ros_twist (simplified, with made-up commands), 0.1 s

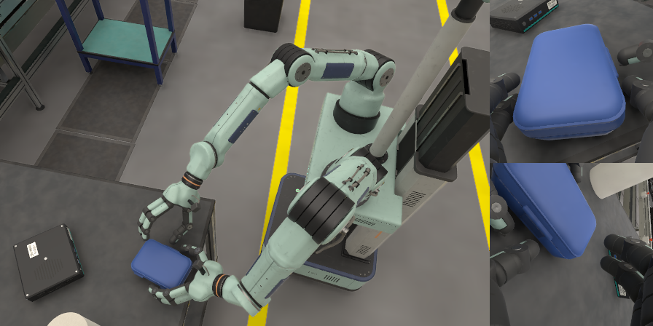R 573 511 69, 28 78 -56, 64 28 71, 80, tips 0 -52 177, 15 50 178, -15 50 178. L 509 589 29, 87 -11 -48, -19 -97 -12, 127, tips 0 76 177, 15 -74 178, -15 -74 178. Camera 268 833 1074, 11 -54 -83, -96 -28 5

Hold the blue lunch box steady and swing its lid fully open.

right_twist: {linear: {x: -0.009, y: -0.002, z: -0.004}, angular: {x: 0.00, y: 0.00, z: 0.00}}
right_gripper: {position: 0.080}
right_thumb: {thumb_x: 0.000, thumb_y: 0.000, thumb_z: 0.000}
right_index: {index_x: 0.000, index_y: 0.000, index_z: 0.000}
right_middle: {middle_x: 0.000, middle_y: 0.000, middle_z: 0.000}
left_twist: {linear: {x: 0.000, y: 0.000, z: 0.000}, angular: {x: 0.00, y: 0.00, z: 0.00}}
left_gripper: {position: 0.124}
left_thumb: {thumb_x: 0.000, thumb_y: -0.040, thumb_z: 0.004}
left_index: {index_x: 0.000, index_y: 0.043, index_z: 0.005}
left_middle: {middle_x: 0.000, middle_y: 0.043, middle_z: 0.005}
